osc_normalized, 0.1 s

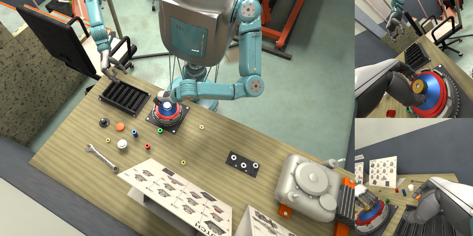R 477 -193 176, 0 79 -62, 100 0 0, 28, tips 15 17 124, 15 76 125, 6 43 74. L 478 56 103, 0 -1 -100, -20 98 0, 52, tips 16 -13 124, 24 -80 126, 6 -80 125. Base. Camera 897 343 977, -39 -21 -90, -47 88 -1

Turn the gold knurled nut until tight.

[0.000, 0.000, 0.000, 0.000, 0.000, 0.000, 0.42, 0.000, 0.000, 0.000, 0.000, 0.000, 0.000, 0.000, 0.000, 0.000, -0.003, 0.013, 0.053, -0.009, -0.005, 0.021, -0.11, -0.004, 0.010, 0.001, 0.001, -0.009, 0.003, 0.000, 0.000, 0.000, 0.000, 0.000, 0.000]
